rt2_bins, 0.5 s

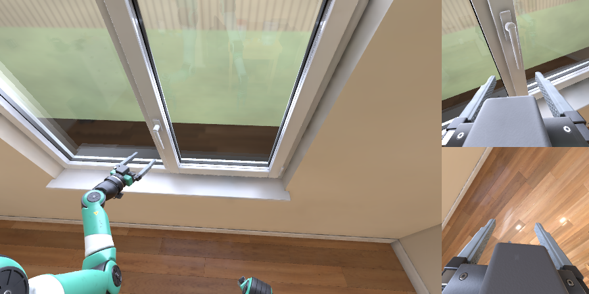R 335 25 982, 0 0 -100, 0 -100 0, 80. L 214 637 1242, 76 60 -24, 59 -80 -11, 80. Base. Camera 243 66 1828, 36 57 -74, 84 -54 0

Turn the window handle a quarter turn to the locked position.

0 128 128 128 128 128 128 0 128 128 128 128 128 128 0 128 128 128
